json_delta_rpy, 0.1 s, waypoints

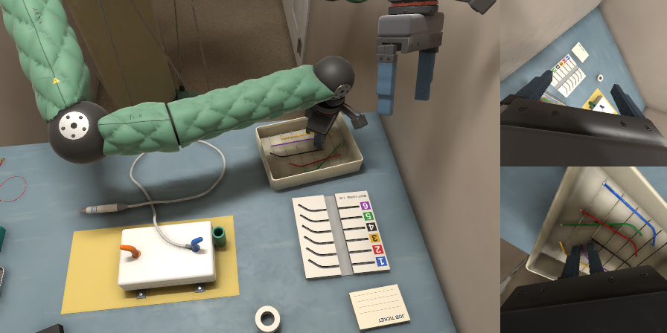R 779 13 19, 0 0 -100, 27 -96 0, 16. L 955 -67 359, 43 -40 -81, -9 -91 40, 110. Camera 1083 -515 812, -40 37 -84, 71 70 -3

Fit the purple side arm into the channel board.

{"right": {"position": {"x": 0.0, "y": 0.0, "z": -0.4}, "rotation": {"roll": 0.1, "pitch": 0.1, "yaw": 0.5}}, "left": {"position": {"x": 1.0, "y": 0.4, "z": 0.4}, "rotation": {"roll": 0.3, "pitch": 0.3, "yaw": 0.1}}}
